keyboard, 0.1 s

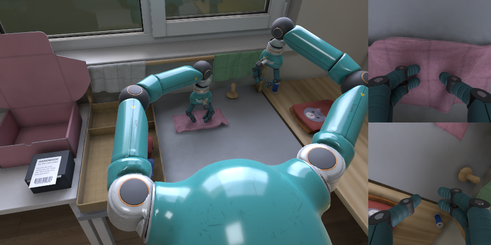R 323 551 892, -2 98 17, -65 -14 75, 26, tips 0 -22 146, 12 21 146, -12 21 147. L 66 704 837, 0 100 0, -98 0 -20, 30, tips 0 24 145, 12 -23 146, -12 -23 146. Base. Camera 721, 0 65 76, 100 0 0

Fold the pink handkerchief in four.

R> x1 L> x21 thumb 0 -4 -2 index 0 2 -1 middle 0 3 -1
